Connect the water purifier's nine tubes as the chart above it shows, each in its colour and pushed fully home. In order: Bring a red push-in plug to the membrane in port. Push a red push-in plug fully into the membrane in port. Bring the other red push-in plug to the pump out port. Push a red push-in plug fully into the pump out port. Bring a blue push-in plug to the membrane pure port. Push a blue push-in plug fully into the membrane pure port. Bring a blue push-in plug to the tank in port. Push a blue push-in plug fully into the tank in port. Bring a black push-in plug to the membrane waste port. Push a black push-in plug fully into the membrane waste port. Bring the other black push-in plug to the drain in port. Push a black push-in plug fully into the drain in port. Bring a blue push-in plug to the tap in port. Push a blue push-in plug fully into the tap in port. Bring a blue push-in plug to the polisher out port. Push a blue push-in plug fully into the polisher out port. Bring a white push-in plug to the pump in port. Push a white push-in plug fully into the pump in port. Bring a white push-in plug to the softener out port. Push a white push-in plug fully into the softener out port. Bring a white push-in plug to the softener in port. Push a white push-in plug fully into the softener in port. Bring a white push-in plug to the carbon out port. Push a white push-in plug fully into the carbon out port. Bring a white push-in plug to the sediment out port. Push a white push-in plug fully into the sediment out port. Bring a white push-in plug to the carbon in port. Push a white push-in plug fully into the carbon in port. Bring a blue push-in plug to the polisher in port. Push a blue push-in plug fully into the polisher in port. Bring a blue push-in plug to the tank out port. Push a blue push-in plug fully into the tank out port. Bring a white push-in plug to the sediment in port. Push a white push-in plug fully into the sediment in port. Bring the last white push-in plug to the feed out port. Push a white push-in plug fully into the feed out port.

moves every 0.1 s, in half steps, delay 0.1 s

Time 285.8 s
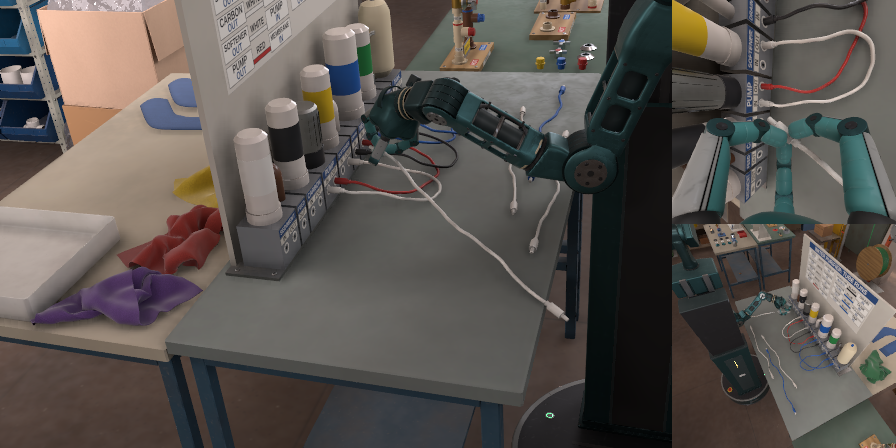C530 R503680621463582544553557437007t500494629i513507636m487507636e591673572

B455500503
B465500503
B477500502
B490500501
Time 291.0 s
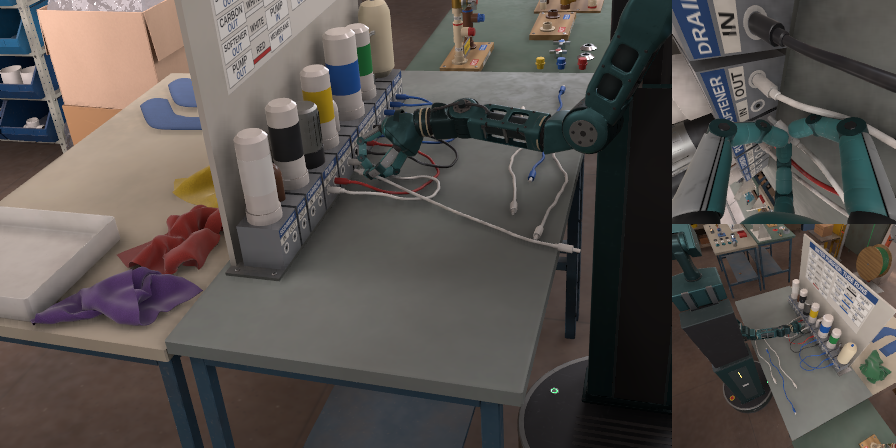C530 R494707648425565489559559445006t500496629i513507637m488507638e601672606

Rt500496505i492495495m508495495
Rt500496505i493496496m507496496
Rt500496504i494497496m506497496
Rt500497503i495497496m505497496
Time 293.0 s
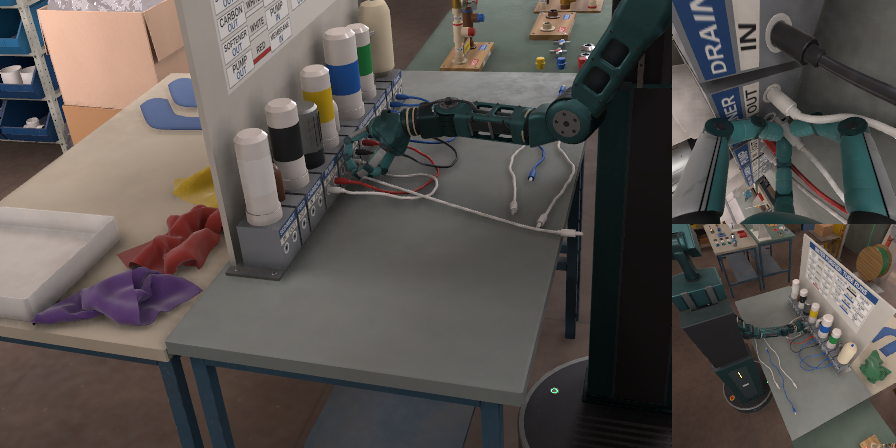C530 R487707650425565487561559446011t500490636i514508639m488507638e594668611

hold
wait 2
R500496496
R505496491
R510496487
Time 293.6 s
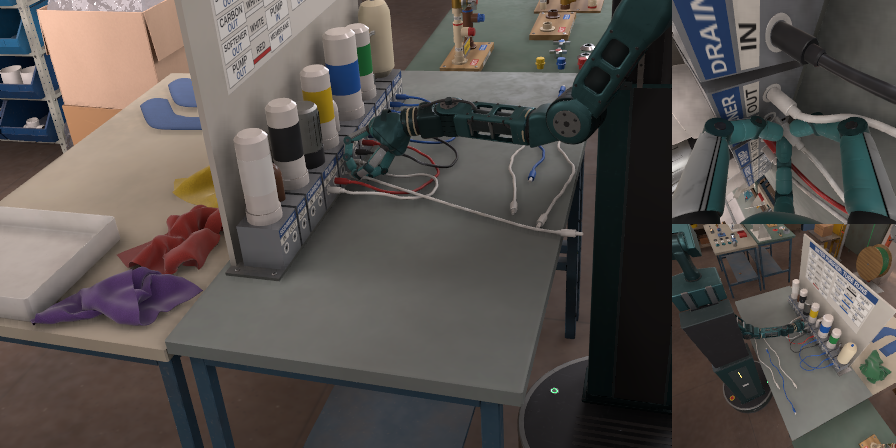C530 R488707649425565487561559446011t500490636i514508639m488507638e595669610

R513498487
R514500488
R514500488
R510498492
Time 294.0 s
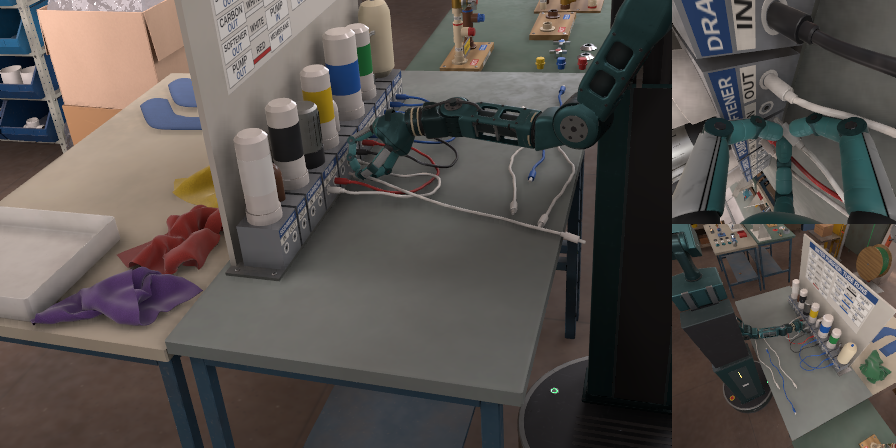C530 R490706647425565487561559447011t500489636i514508639m487507638e597670608

hold
hold
hold
R503480495493498503500
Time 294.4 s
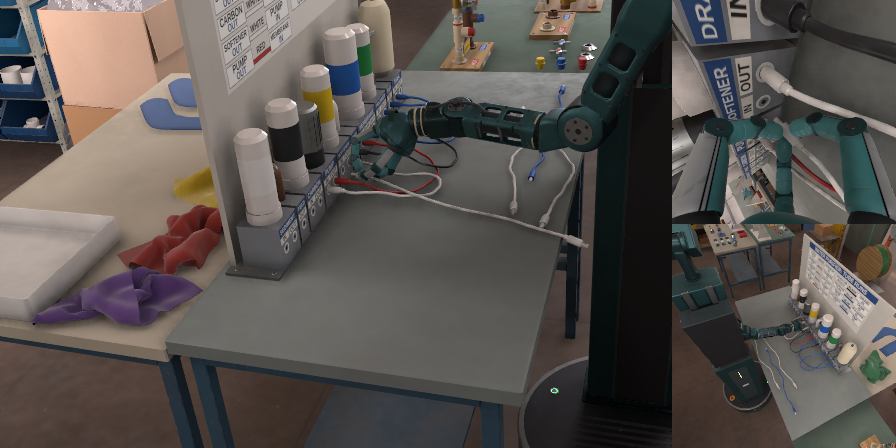C530 R491706646425565486561559447011t500489636i514508639m487507638e599671607

R509460489486498508500
R513448487478500513500
R513448487469500517500
R511450490460500520500
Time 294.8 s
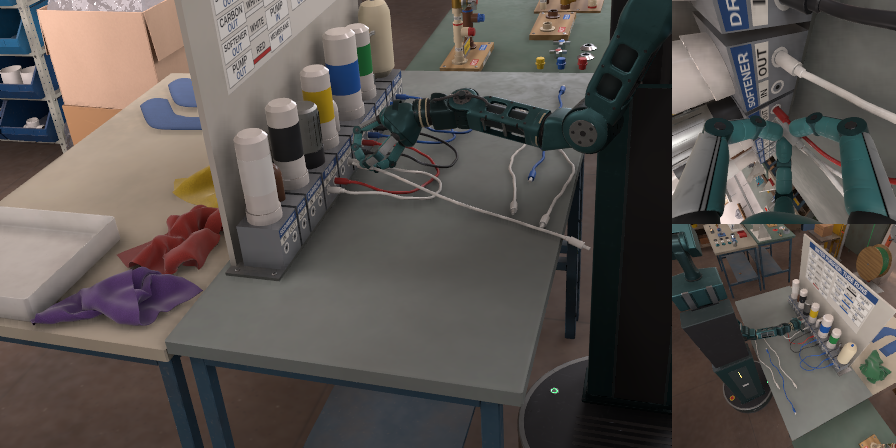C530 R493698643421558479558556440011t500489636i514508639m487507638e601672606

R509452493453500523500
R507456492452500522500
R506460494452500522500
R504462493452498522500
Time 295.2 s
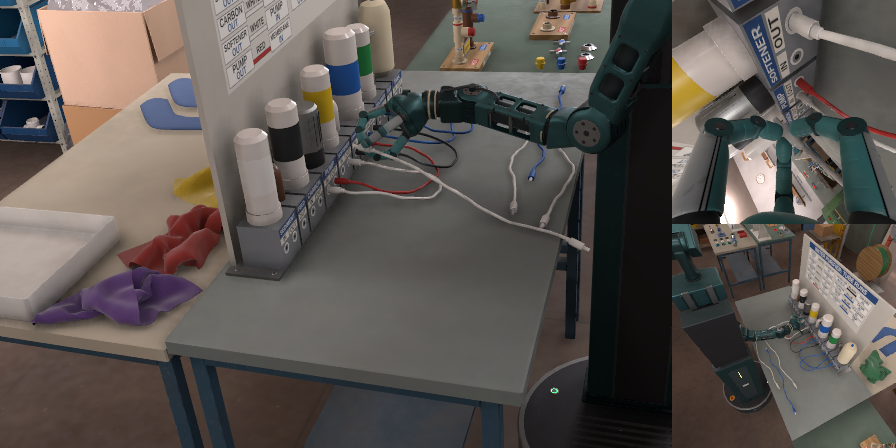C530 R494687641414535463549542424011t500489636i514508639m487507638e603673607

R501462494452500522500
R498464496452500522500
R498468496451500520500
R498466499451500520500
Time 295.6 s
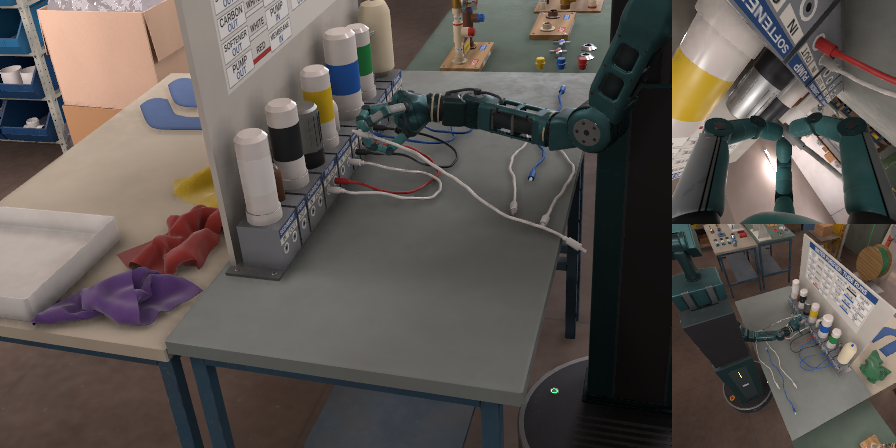C530 R494678640411505456544520413011t500489636i514508639m487507638e604673607

R498466499453500521500
R497466501453500521500
R496466502453500521500
R497466501450500521500
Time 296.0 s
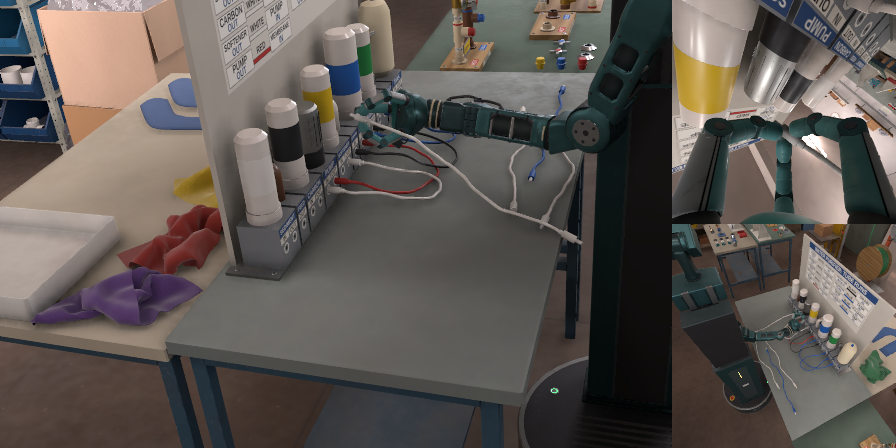C530 R494670640412476459543494410011t500489636i513508639m487507638e603673607

R497466501450500521500
R499470502453498521500t500499501m503498498
R500472500455498520500i496498497m503498497
R500482500471498513500t500499500i496497497m504498497
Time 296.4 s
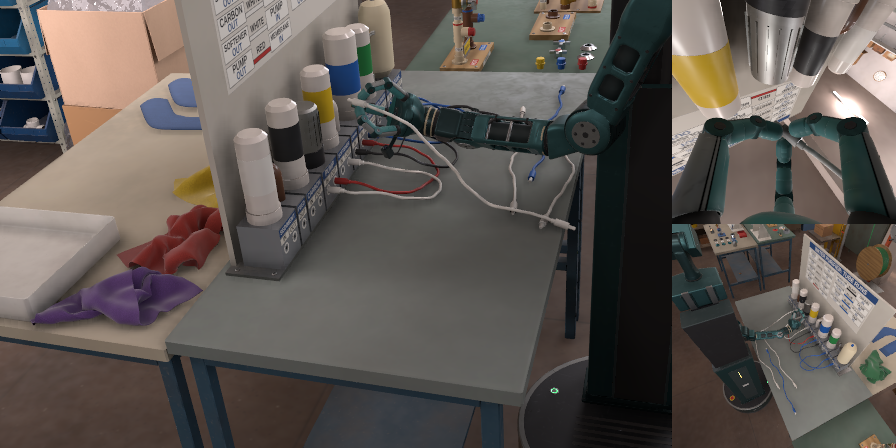C530 R494662641418450472547470417011t500489636i513508638m487507638e602673605

R500494500488500505500
Ri495497496m505497496
Ri494497496
R500500500500500500500m506497496
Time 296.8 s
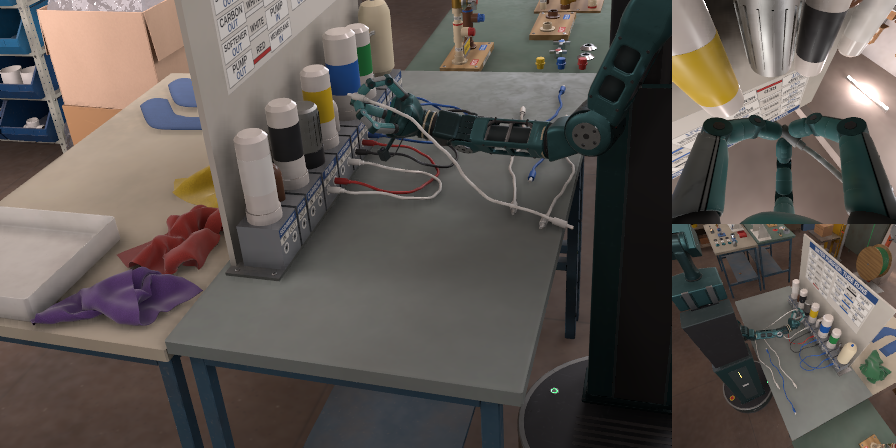C530 R494661641420444477548464420011t500488636i513508638m487508638e602673604

R500496500493500503500i493496495
R499488497478498510500m507496495
R499480497462494517500
R499480497454492519500i492496495m508495495
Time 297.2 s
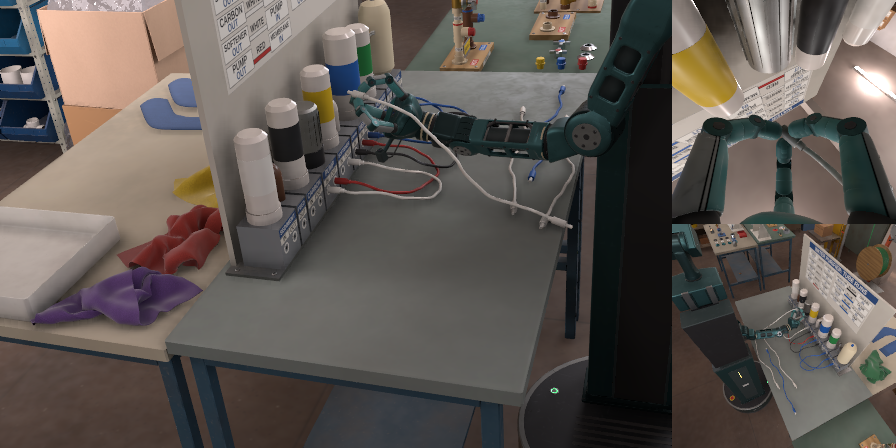C530 R494659641423440480550460423011t500488636i513507638m487508638e601673604

R501480498453494521500m508495494
R501484498453494521500i491495494m509495494
R501486498452492522500
R501488498452492522500m510494493
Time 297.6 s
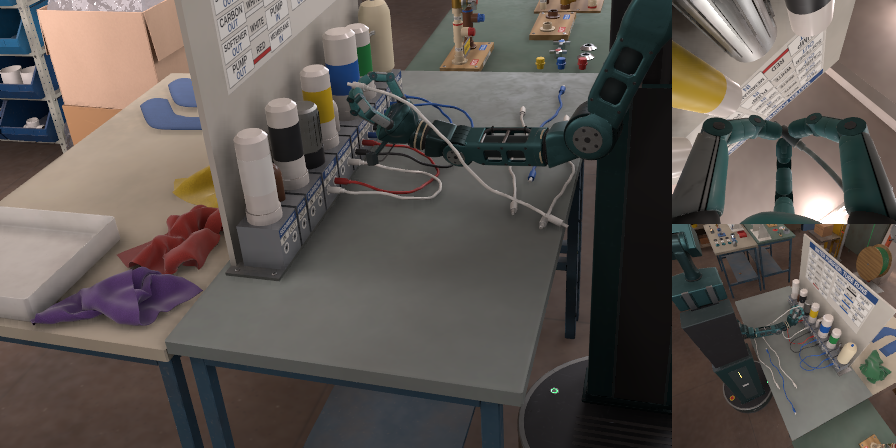C530 R494655641433426500561446442011t500488636i513507638m487508638e600673601

R502490497452492522500i490494493
R502494497452492522500
R503498499453492523500m511494492
R503502502454492522500i489494492
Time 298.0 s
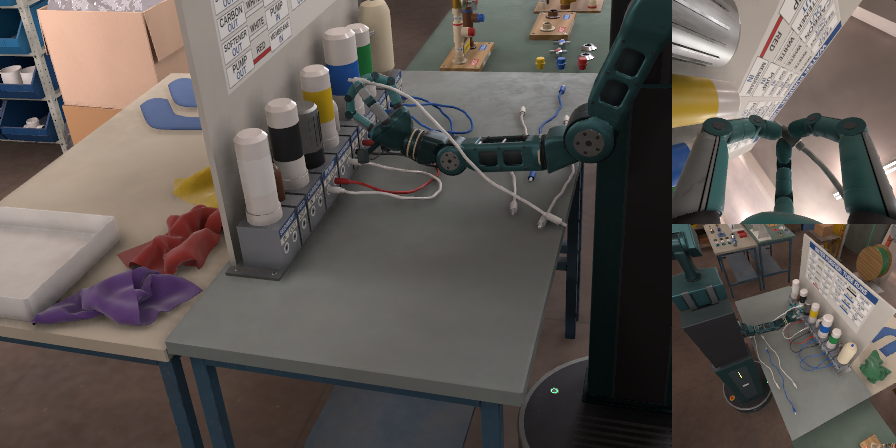C530 R495653642447420528575441470011t500488636i513507638m487508638e599673599

R503504502454494522500m512493491
R503506502452494522500
R502508501452494522500i488493492m513493491
R502512501453496523500t500499501
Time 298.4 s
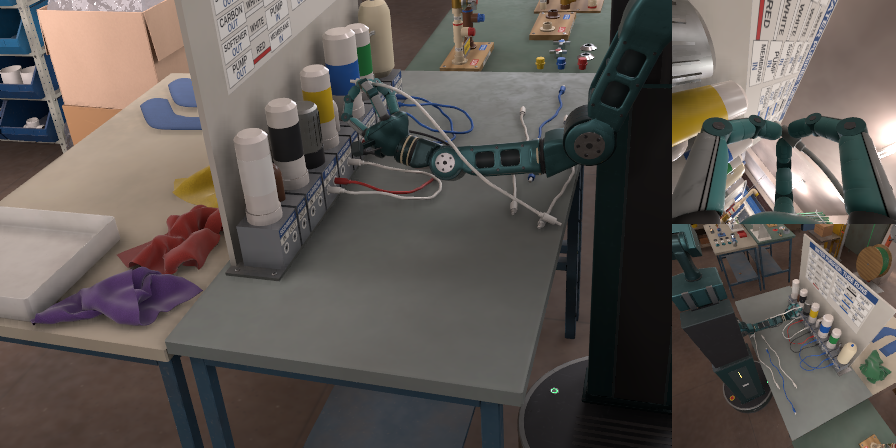C530 R496654643458426552585448494011t500488636i513507638m487508638e597673596

R502514501453498523500i488493491m513492490
R502516501452498525500m514492490
R503518499452498525500i487493490m514492489
R502520497453498523500
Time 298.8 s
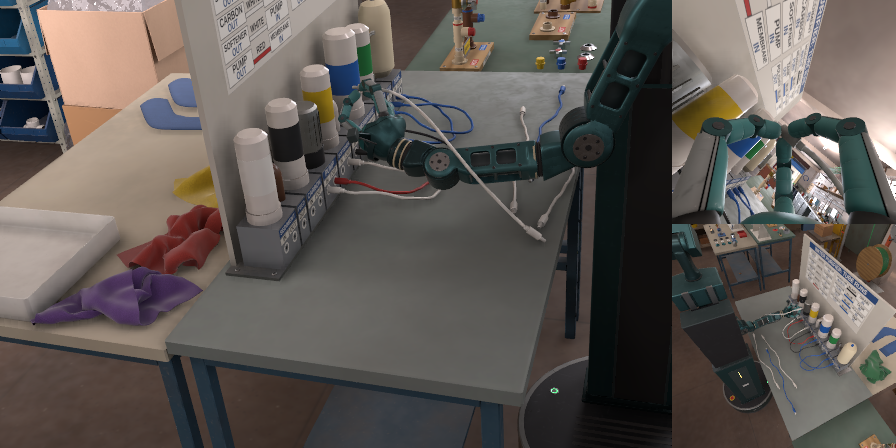C530 R497658644469442575593465511012t500487637i513507638m487507638e595672593

R500520496453498523500t500501499i487492489m515492488
R500520496453500523500i486492489
R499520495452500525500m515491488
R500522493452500525500m516491487
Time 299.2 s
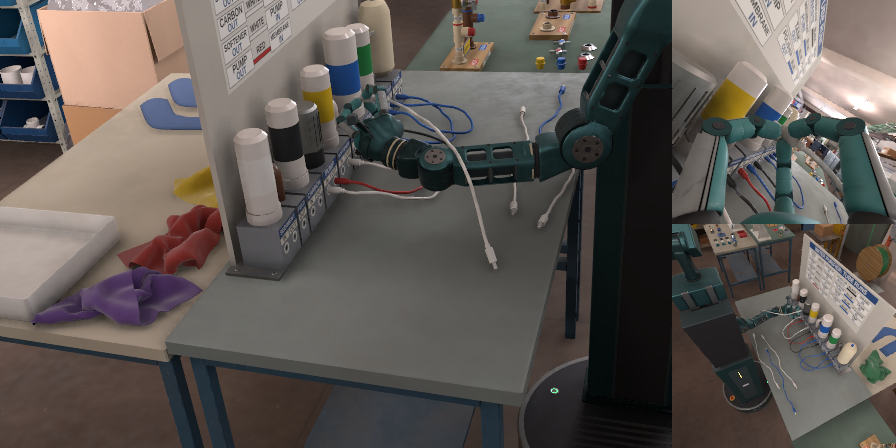C530 R497663643477466591597488520011t500488637i513507638m487507638e593671590

R500522493452502525500i485492488
R500524493453502523500
R498524492455502525500m516490486
R498526492455502525500i485491487
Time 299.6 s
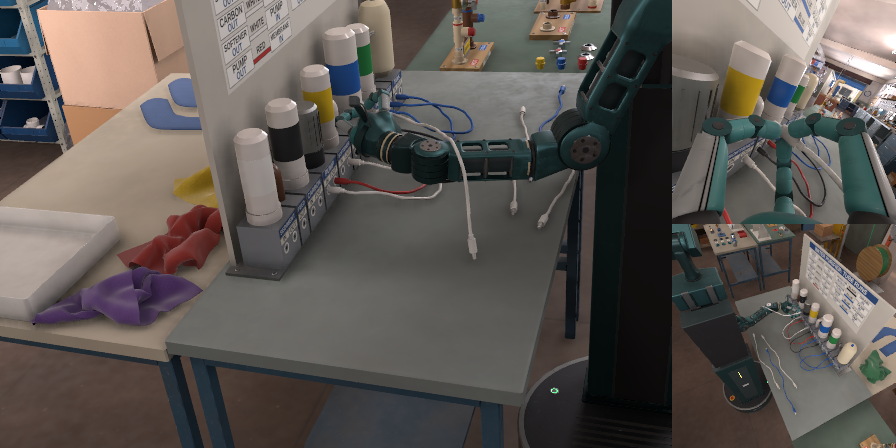C530 R497669642481496598597513519011t500488637i513507638m487507638e591670588

R498526492452504525500
R498526492452504525500i484491486m517490485
R497526493453502523500
R499526495453502523500m518490484
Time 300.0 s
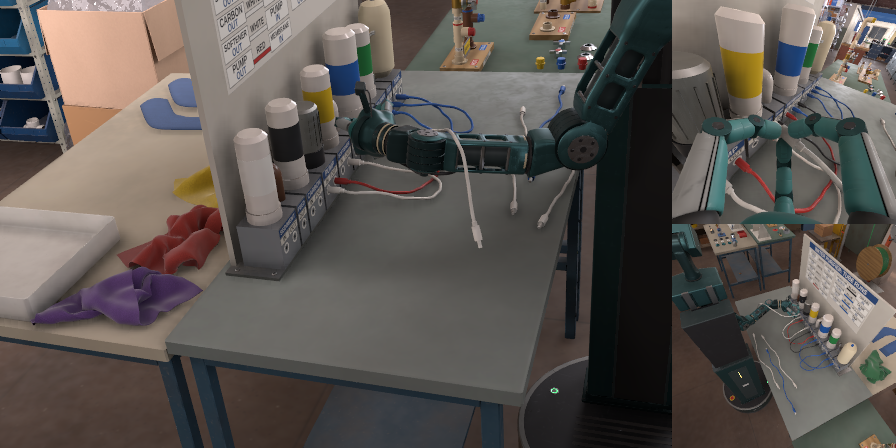C530 R496676640482526595593536508011t500487637i512507637m487507638e589670588

R499526495453502523500i484491486
R498526496453502523500
R498524496453504523500i483490486m519489484
R498524496453504523500m519489483
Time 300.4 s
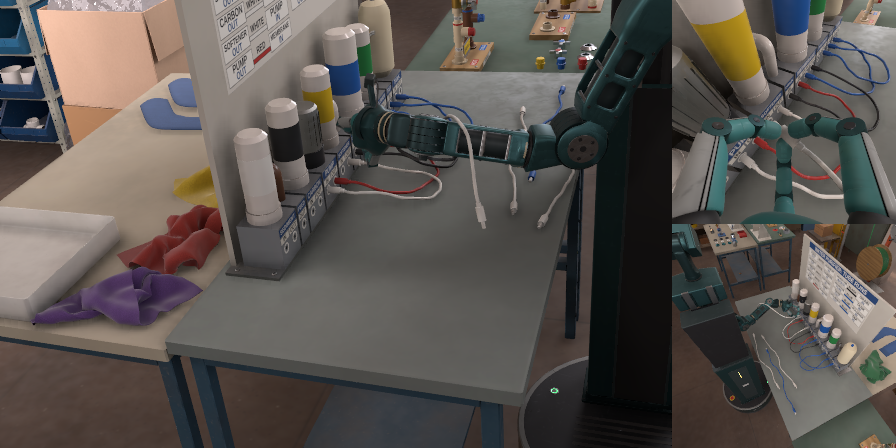C530 R496682639476553581585552491011t500487637i512507637m487507638e590670589

R496524495453502523500
R498524496451502524500t500502499i483490485m519489482
R497524493451502524500i482490485
R499524495454502522500m520489482
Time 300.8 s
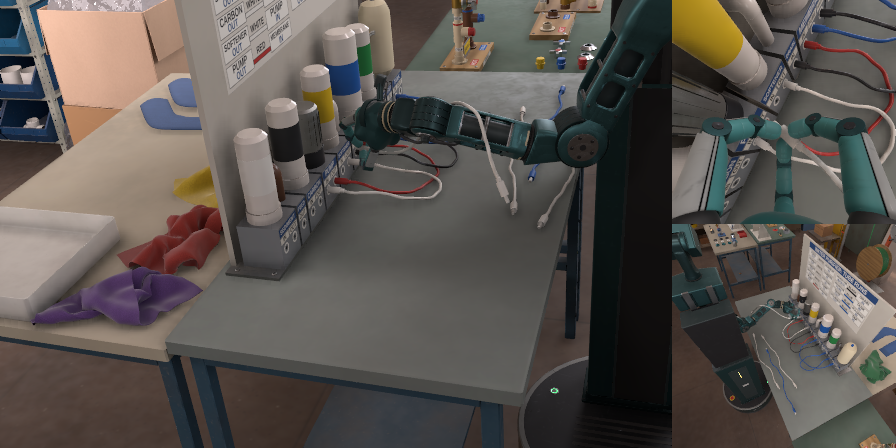C530 R494688637466573559575559470011t500487637i512507637m487507638e591670591

R498522496458502519500i482490484
R498516496466502517500m520488481
R499510497476502513500i482489484
R501506498m521488480
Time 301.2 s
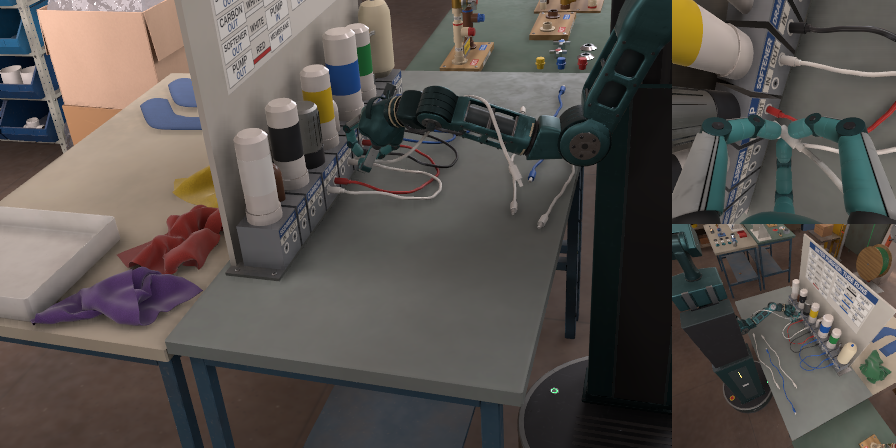C530 R494692635456582537566558452011t500487637i512507637m487507638e594671594

Ri481489483
R501500498500500500500
R500500500m521488479
Rt500503499
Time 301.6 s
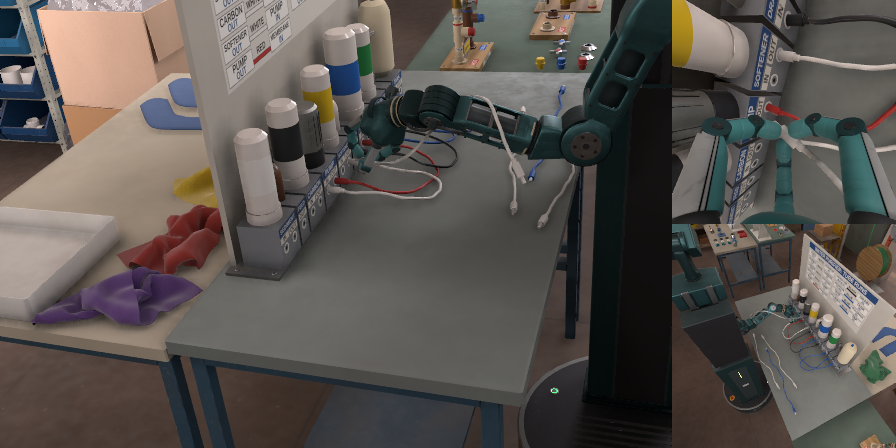C530 R494693635454582535565557450011t500487637i512507637m487507638e594672594

Rm522487479
Ri480489482m522487478 B501500500
B503500500
B505500499
